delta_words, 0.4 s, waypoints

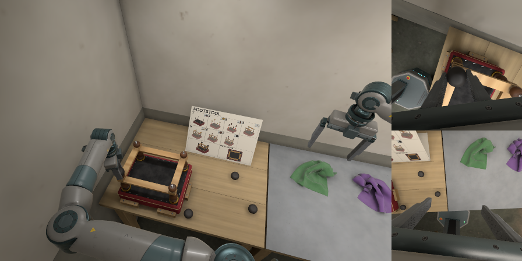R 517 661 472, 0 100 0, 91 0 -42, 128. L -336 924 515, 0 100 0, -25 0 97, 48. Base. Camera 1176, 2 76 64, 100 -3 0

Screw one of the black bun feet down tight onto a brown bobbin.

R right 0 L down 1 near 1 cw 58 close 10 B500500500
